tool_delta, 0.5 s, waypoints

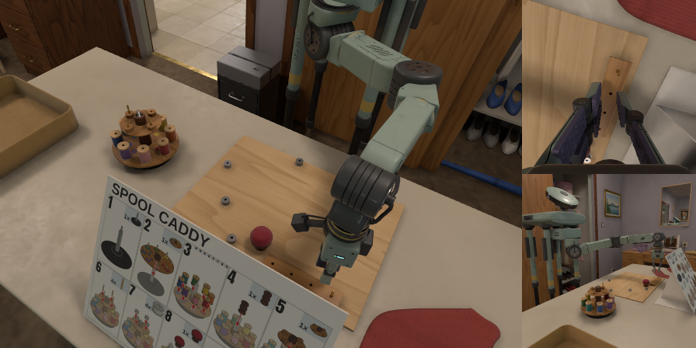R 157 617 329, -1 100 1, -27 1 -96, 20. Base. Camera 709, 4 73 68, 100 -5 0

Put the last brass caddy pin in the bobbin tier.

R528516521500501499500
